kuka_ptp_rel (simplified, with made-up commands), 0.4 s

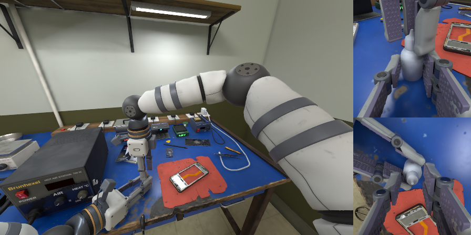R joints 146 22 55 87 -58 -73 172, 474 -119 831, 0 0 -100, 86 -51 0, 30. L joints 133 8 33 106 126 -46 -16, 470 -109 787, 42 -88 -23, -90 -43 0, 29. Torso joints 366. Camera 150 -49 1159, 78 -49 -38, -53 -85 0

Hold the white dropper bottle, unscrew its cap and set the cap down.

R: GRIP(10.3)
L: GRIP(22.7)
